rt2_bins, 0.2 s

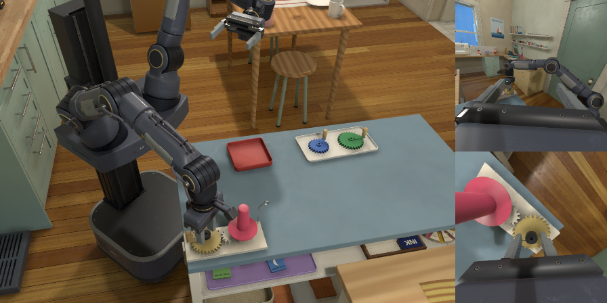R 649 -280 915, 1 0 -100, 10 -100 0, 38. L 425 122 1240, 15 -99 -7, -99 -15 4, 110. Base. Camera 1086 -740 1786, -46 58 -68, 79 61 -1

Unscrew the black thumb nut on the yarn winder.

0 128 128 127 128 128 128 254 128 128 128 128 128 128 0 128 128 128
